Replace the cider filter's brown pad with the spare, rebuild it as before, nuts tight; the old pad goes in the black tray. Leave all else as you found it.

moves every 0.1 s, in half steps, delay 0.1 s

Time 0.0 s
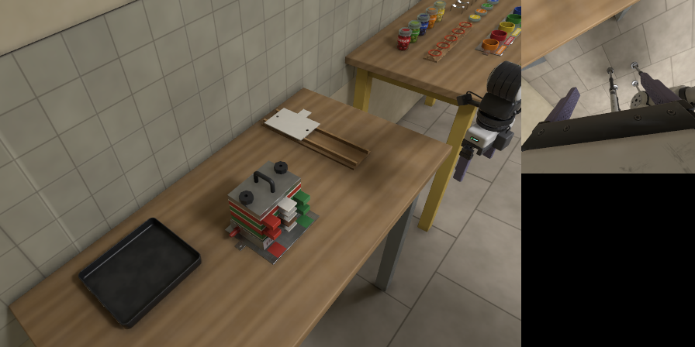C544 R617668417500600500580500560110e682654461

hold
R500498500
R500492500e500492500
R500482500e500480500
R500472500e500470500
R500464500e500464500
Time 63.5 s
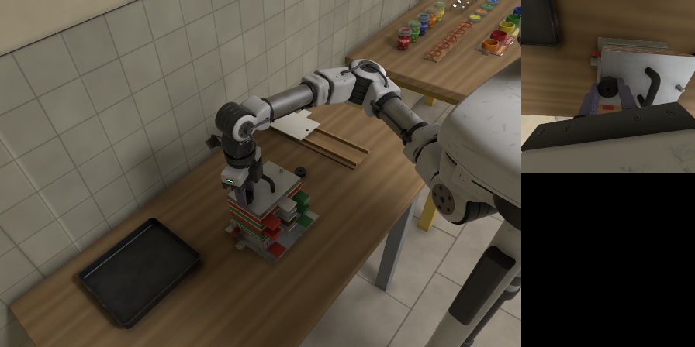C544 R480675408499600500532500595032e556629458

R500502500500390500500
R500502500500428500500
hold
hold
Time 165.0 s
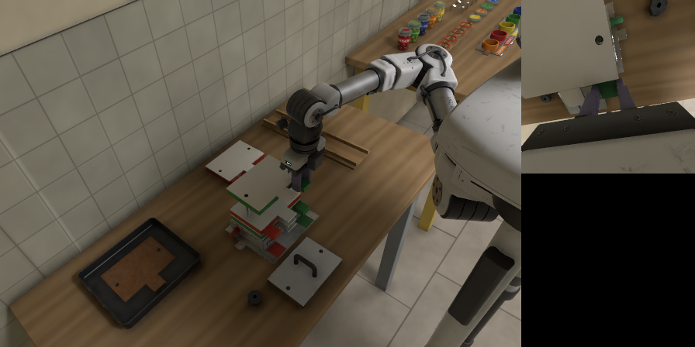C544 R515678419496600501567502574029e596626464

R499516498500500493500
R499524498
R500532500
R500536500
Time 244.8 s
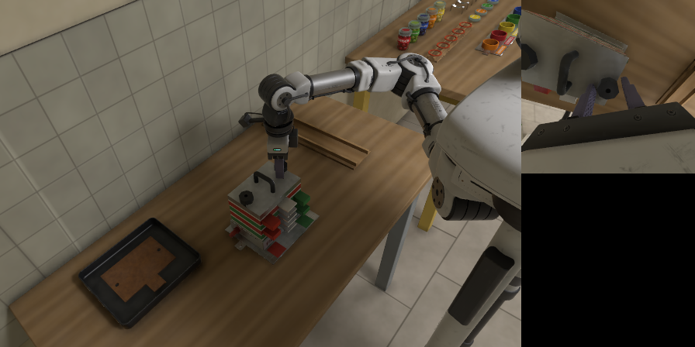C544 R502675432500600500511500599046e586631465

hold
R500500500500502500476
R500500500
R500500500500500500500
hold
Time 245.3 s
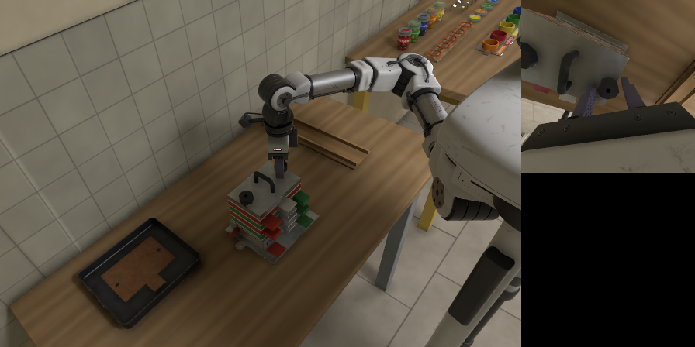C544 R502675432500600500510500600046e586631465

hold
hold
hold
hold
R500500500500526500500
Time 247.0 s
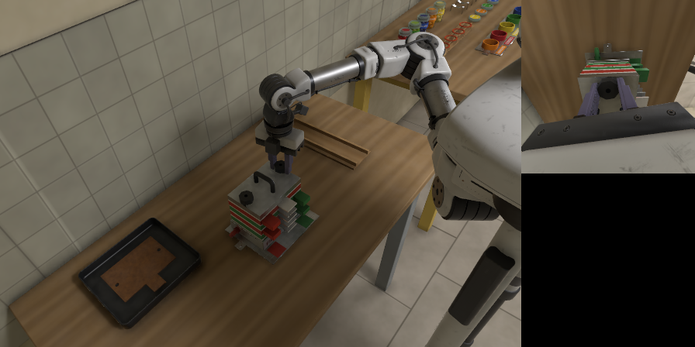C544 R502675432500600500580500440032e589616462

R497500499499618498500e499476494
R497500499499618498500e497496499
R497500499500618500500e497496499
R497498499500618500500e498512504
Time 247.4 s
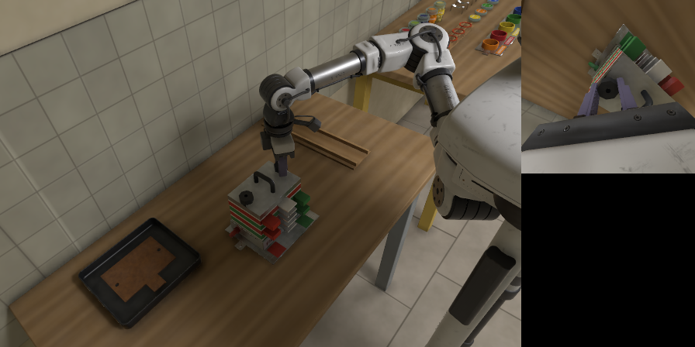C544 R502675432500600500508500400032e589612461

R497498499500618500500
R497498499500616500500e497500499
R498498501500616500500e498502501
R498498501500618500500
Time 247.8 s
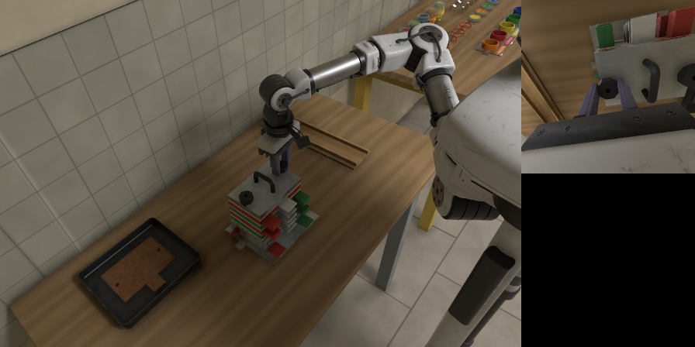C544 R502675432500600500431500428032e589611461

R498498501500618500500e498502501
R498498501500618500500e498504501
R498498501500618500500e500500500
R498498501500618500500e500502500
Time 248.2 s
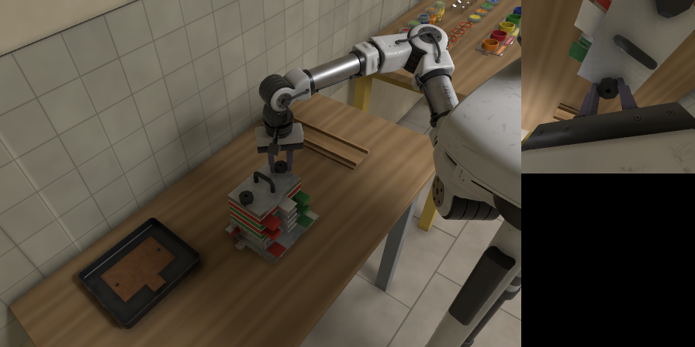C544 R502675432500600500400500504032e589612461

R498498501500618500500
R500498500500592500500
R500498500500546500500
hold
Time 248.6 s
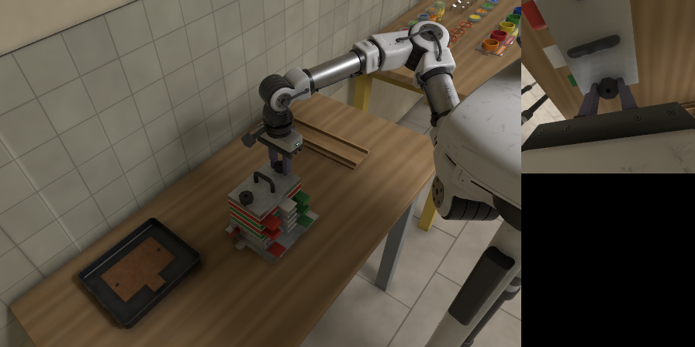C544 R502675432500600500428500570032e589609460

R500498500500502500500
hold
hold
R500498500500500500514
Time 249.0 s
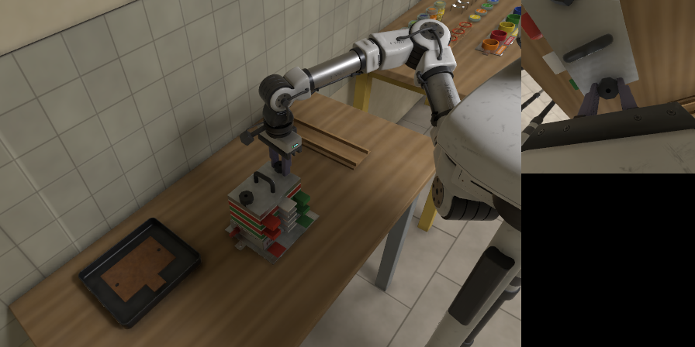C544 R502675432500600500437500578032e589609459

hold
hold
hold
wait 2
R500500500500474500500
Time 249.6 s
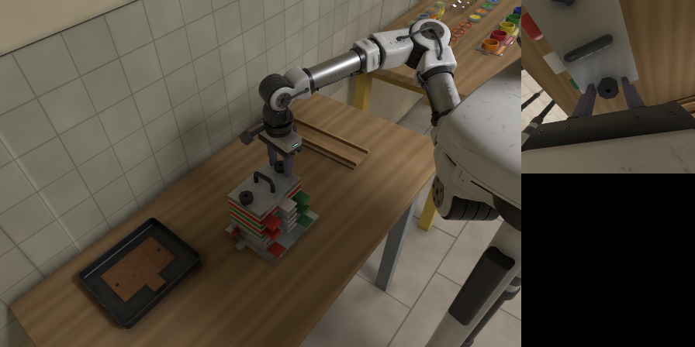C544 R502675432500600500437500578046e589608459

R500500500500430500500e497530511
R500500500500396500500
R500502500500384500500
R500502500500382500500
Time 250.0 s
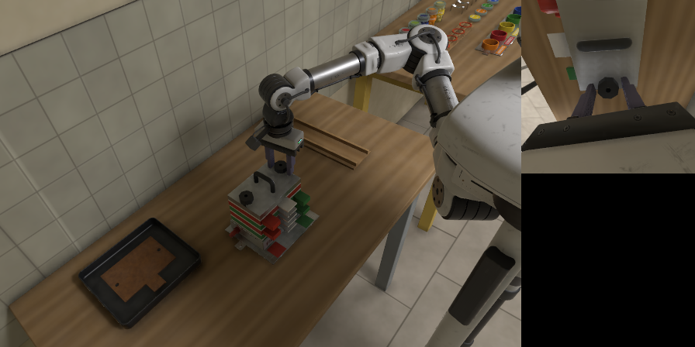C544 R502675432500600500410500544046e589613461

R500500500500384500500
R500500500500384500500
R500500500500382500500e495534508
R500500500500382500500
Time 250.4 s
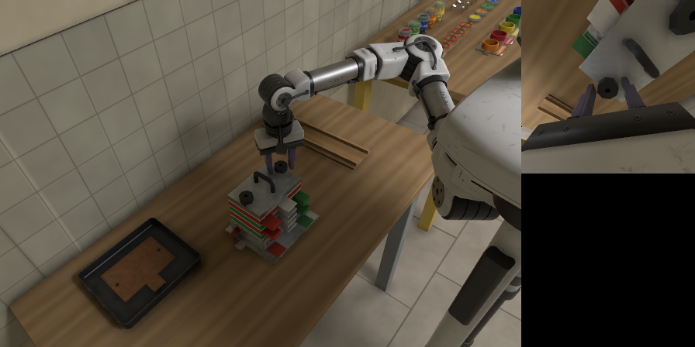C544 R502675432500600500407500462046e588620463

R500500500500384500500
R500500500500384500500
R500500500500382500500e493530504
R500500500500382500500
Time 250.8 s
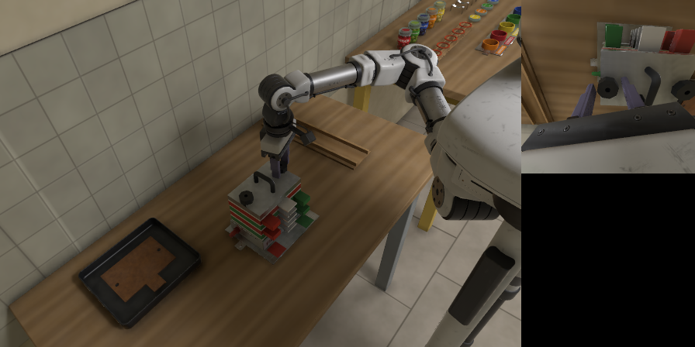C544 R502675432500600500467500406046e587626464

R500500500500382500500
R500500500500384500500e500498500
R500500500498384501500e502492499
R500500500500384500500
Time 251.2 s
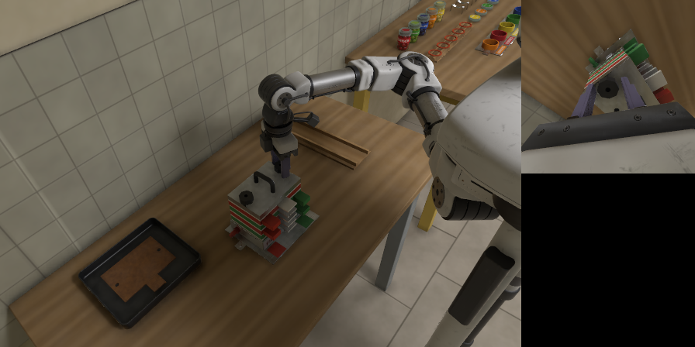C544 R502675432500600500549500413046e586630465

R500500500500382500500
R500500500500382500500e502494499
R500500500500382500500e503486498
R500500500500384500500
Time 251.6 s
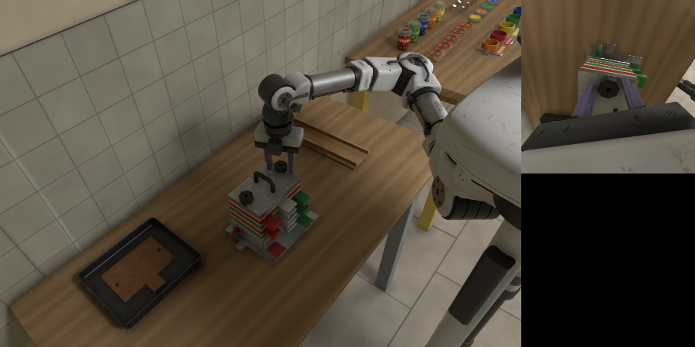C544 R502675432500600500598500479046e586630465

R500500500500384500500
R500500500500382500500e499492498
R500500500500382500500e502488499
R500500500500384500500
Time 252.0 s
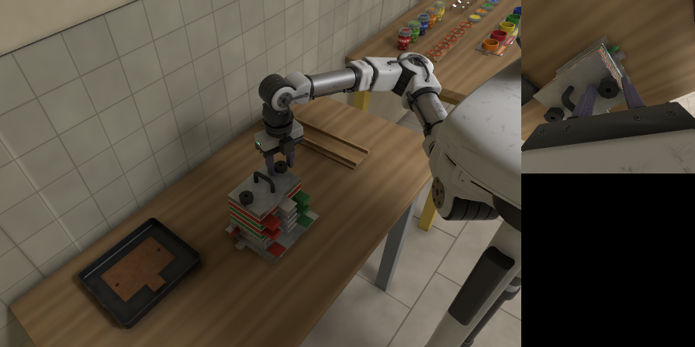C544 R502675432500600500581500559046e586630465

R500500500499384498500
R500500500499408498500
R500500500500452500500
hold
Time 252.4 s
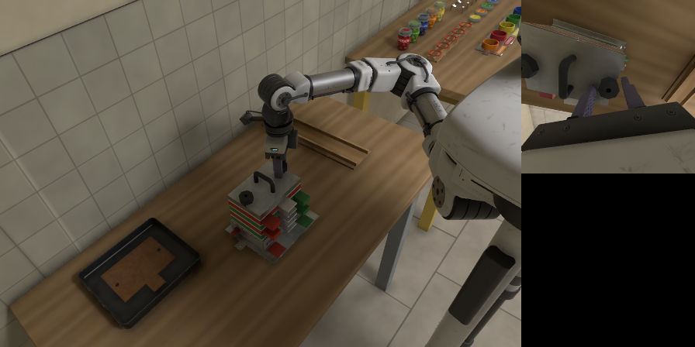C544 R502675432500600500516500599046e586632465

hold
hold
R500500500500500500476
hold
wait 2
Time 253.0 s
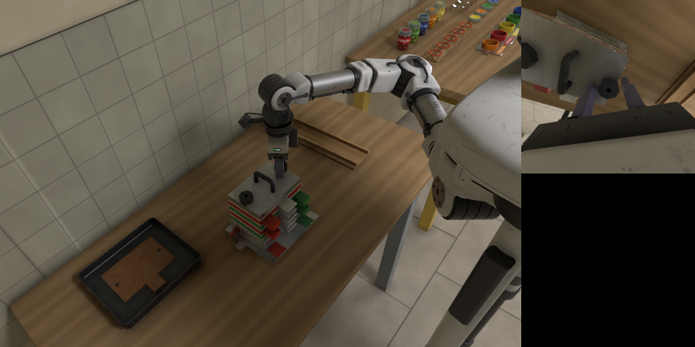C544 R502675432500600500510500600046e586632465

hold
R500500500
hold
hold
R500500500500526500500
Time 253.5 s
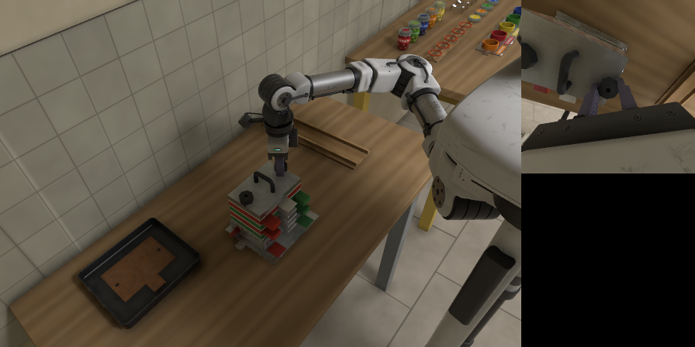C544 R502675432500600500510500600032e586632465

R500500500500570500500
R500500500500604500500
R500500500500616500500
R500500500500618500500
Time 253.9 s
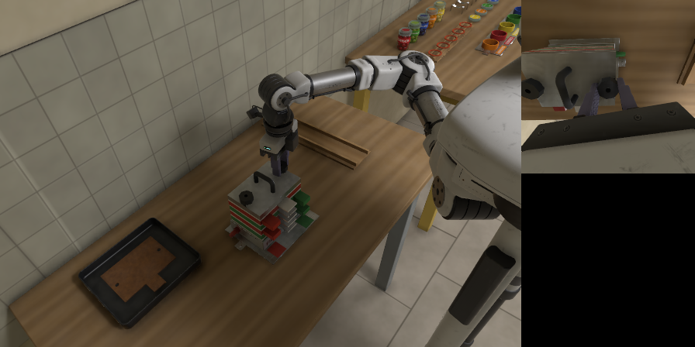C544 R502675432500600500550500586032e586630465

R500500500500616500500
R499500498500616500500
R499500498500618500500
R499500498500618500500
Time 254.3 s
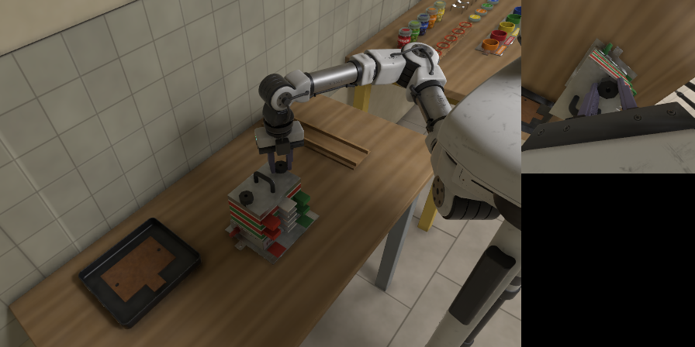C544 R502675432500600500600500510032e587624464

R499500498500616500500
R499500498500616500500
R499500498500618500500
R499500498499618498500
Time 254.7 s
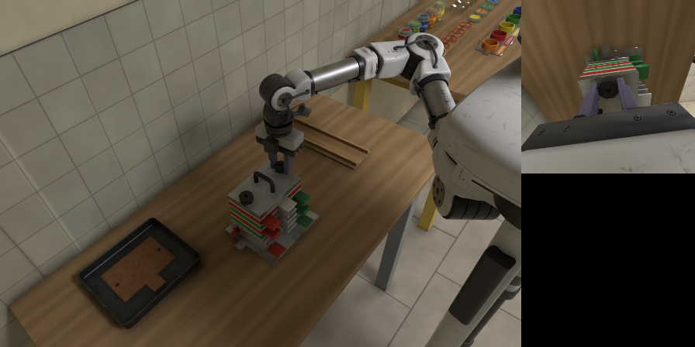C544 R502675432500600500573500432032e588618463

R497500499499616498500
R497500499499616498500e500486496
R497500499499618498500e499496498
R497498499499618498500e499494498
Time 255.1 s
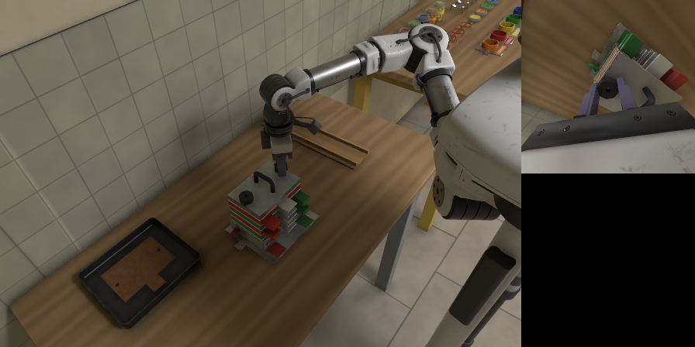C544 R502675432500600500498500400032e589612461

R497498499499618498500e497504502
R497498499499616498500
R498498501499616498500e498502501
R498498501500618500500e498504501
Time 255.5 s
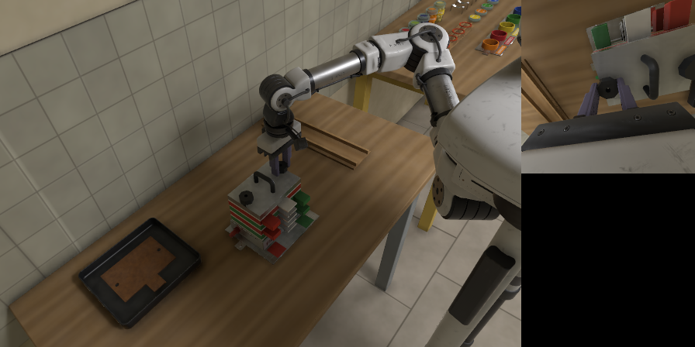C544 R502675432500600500424500435032e589611460

R498498501500618500500e498504501
R498498501500618500500e497506502
R498498501500616500500
R498498501500616500500
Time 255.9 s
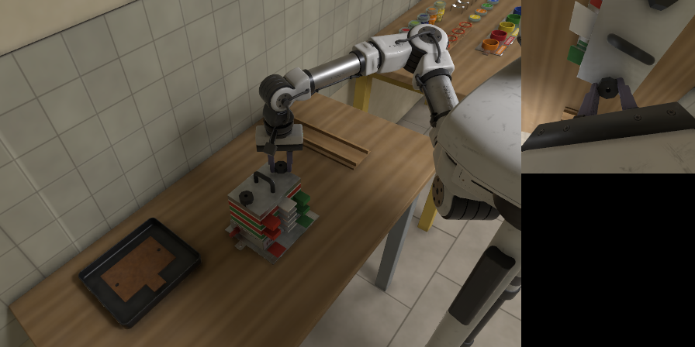C544 R502675432500600500401500514032e589612461

R498498501500618500500
R500498500500592500500e500474488
R500498500500548500500
hold
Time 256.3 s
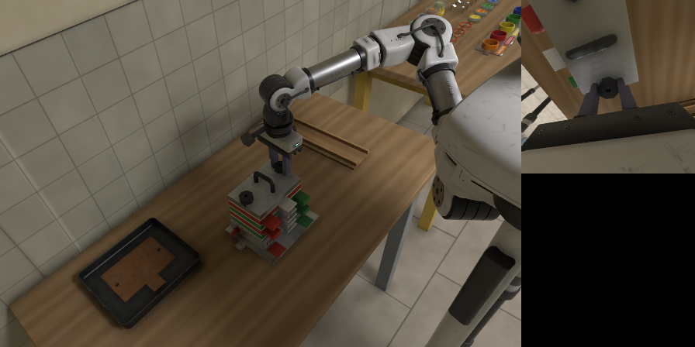C544 R502675432500600500435500576032e589606458

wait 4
R498496501
hold
hold
R498496501500500500514
hold
hold
hold
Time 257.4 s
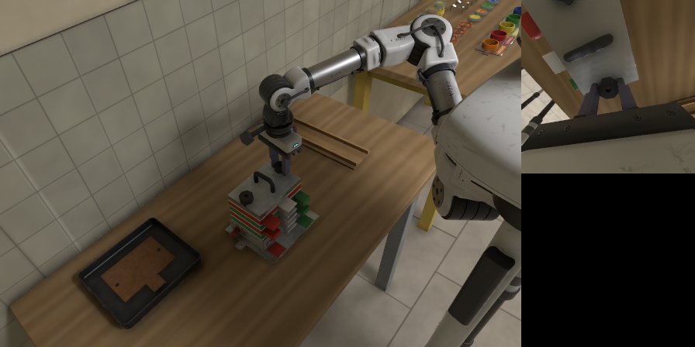C544 R502675432500600500436500577032e589606458

hold
hold
R502500499500474500500
R502500499500430500500
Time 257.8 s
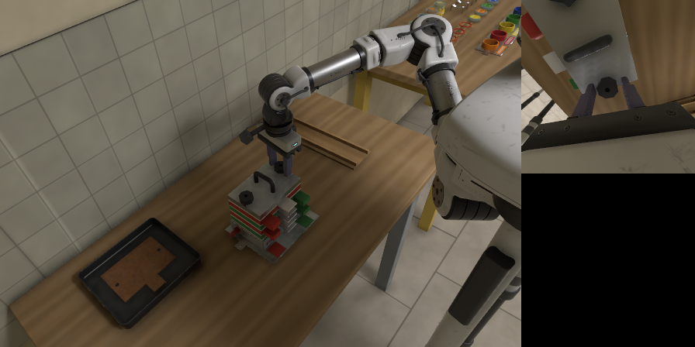C544 R502675432500600500436500577046e589605458

R500500500500396500500
R500502500500384500500
R500500500500382500500
R500500500500382500500e494544513
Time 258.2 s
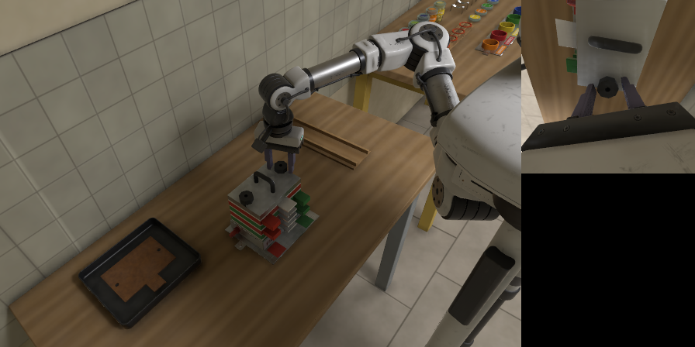C544 R502675432500600500403500524046e589611460

R500500500500384500500
R500502500500384500500
R500500500500384500500
R500500500500382500500
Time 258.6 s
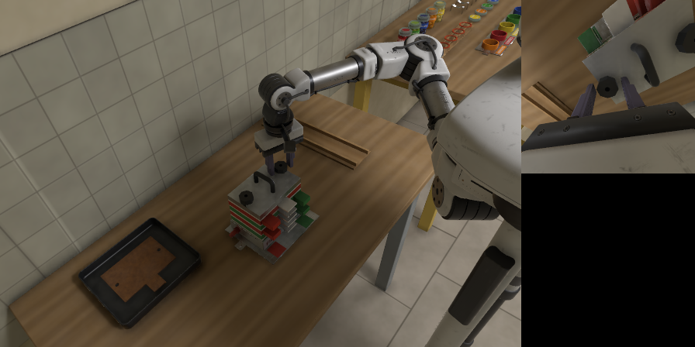C544 R502675432500600500412500452046e588619463

R500500500500382500500
R500500500500382500500
R500500500500384500500
R500500500500384500500e493530504
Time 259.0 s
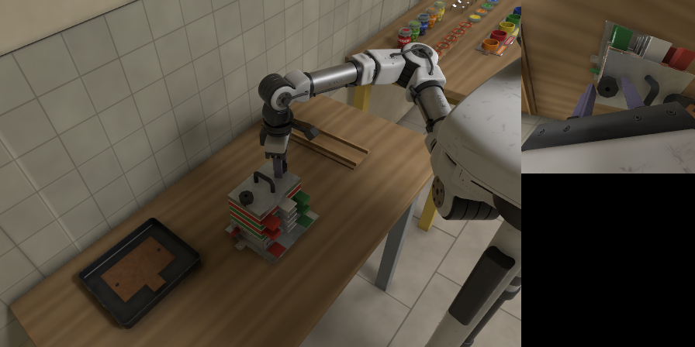C544 R502675432500600500478500402046e587625464

R500500500500382500500
R500500500500382500500
R500500500500384500500e502492499
R500500500500384500500
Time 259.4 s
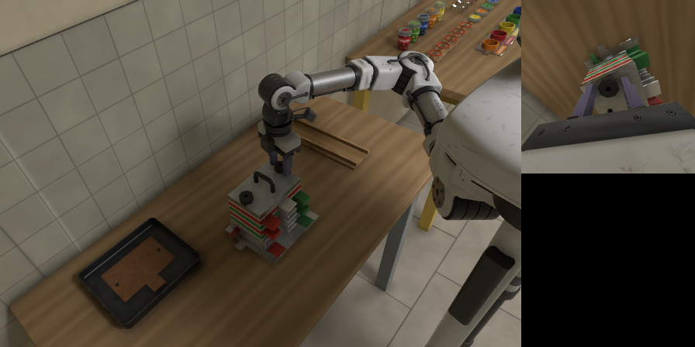C544 R502675432500600500567500425046e586630465

R500500500500382500500
R499500498497382499500e498506501
R500502500499384498500e504486500
R500500500500384500500
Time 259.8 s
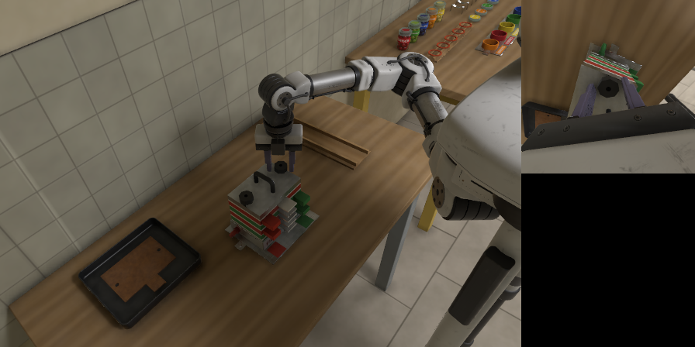C544 R502675432500600500600500500046e586630465

R500500500500382500500
R500500500498382501500e500504500
R500500500498384501500e506486499
R500500500500384500500
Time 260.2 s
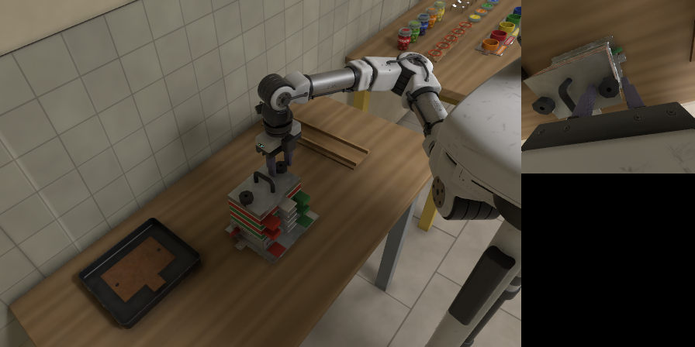C544 R502675432500600500566500575046e586630465

R500500500500408500500
R500500500500452500500
hold
hold
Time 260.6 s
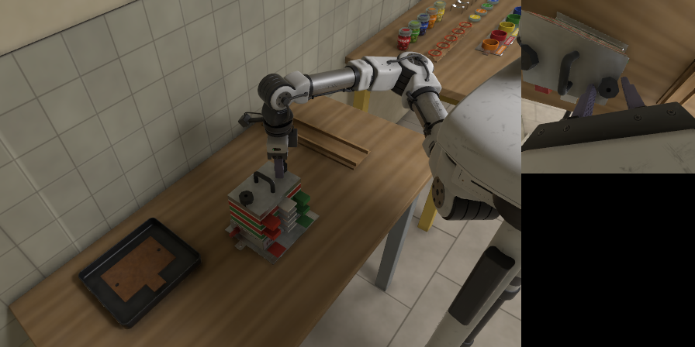C544 R502675432500600500511500599046e586631465

hold
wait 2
R500502500
hold
hold
